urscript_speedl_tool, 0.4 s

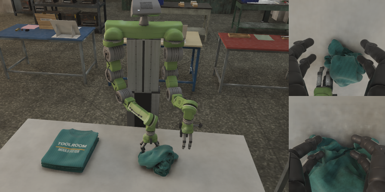R 53 1128 1179, 0 100 0, 100 0 8, 55, tips 18 -36 147, 18 35 147, -18 36 147, -18 -35 147. L 269 1000 1132, 0 100 0, 0 0 -100, 90, tips 18 53 147, 18 -53 147, -18 -53 147, -18 53 147. Base. Camera 1160, 1 51 86, 100 -1 0

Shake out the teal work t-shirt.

speedl(in_tool([0.000, -0.002, 0.017, 0.00, 0.00, 0.00]), a=5) # right
rq_move(143) # right
set_thumb([0.000, 0.000, 0.000]) # right
set_index([0.000, 0.000, 0.000]) # right
set_middle([0.000, 0.000, 0.000]) # right
set_ring([0.000, 0.000, 0.000]) # right
speedl(in_tool([0.000, 0.000, 0.000, 0.00, 0.00, 0.00]), a=5) # left
rq_move(73) # left
set_thumb([0.000, 0.000, 0.000]) # left
set_index([0.000, 0.000, 0.000]) # left
set_middle([0.000, 0.000, 0.000]) # left
set_ring([0.000, 0.000, 0.000]) # left
set_base([0.000, 0.000, 0.000])
